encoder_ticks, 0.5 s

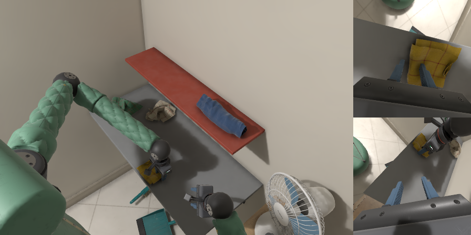R joints 46 37 -64 126 -113 66 -75, 563 58 158, 3 65 -76, 48 66 58, 49. L joints 70 63 -101 126 64 -76 71, 549 294 26, -1 5 -100, -6 100 5, 39. Torso joints 752. Base. Camera 208 -330 1164, 39 57 -72, 82 -57 0
2573,2472,1318,3484,767,2801,1197,49,2844,2760,903,3479,2773,1183,2861,39,752,0,0,2048

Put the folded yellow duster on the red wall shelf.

2573,2472,1318,3484,767,2801,1197,49,2839,2759,902,3474,2768,1188,2860,39,752,0,0,2048
